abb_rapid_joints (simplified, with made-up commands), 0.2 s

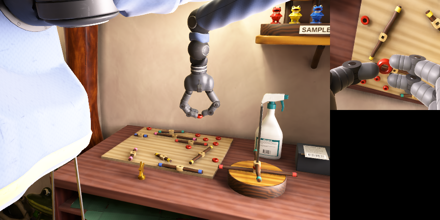R joints 100 42 -112 110 -69 -7 49, 761 -216 186, 17 2 -99, -30 95 -3, 13, tips 0 -20 159, 15 15 160, -15 15 160. Torso joints 772. Base. Camera -331 -591 524, 87 42 -27, 43 -90 0
MoveAbsJ [100.4,41.7,-111.8,110.1,-68.6,-6.6,49.4], v10, fine, tool0;
g_MoveTo 12.6;
Set_thumb [0.0,-20.1,158.6];
Set_index [15.2,15.2,160.3];
Set_middle [-15.2,14.8,159.9];
Set_torso [772.2];
Set_base [0.0,0.0,0.0];

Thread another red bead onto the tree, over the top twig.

MoveAbsJ [102.5,46.5,-111.4,113.7,-71.3,-5.6,49.9], v300, fine, tool0;
g_MoveTo 8.7;
Set_thumb [0.0,-18.1,157.6];
Set_index [15.2,13.4,159.3];
Set_middle [-15.2,13.5,159.4];
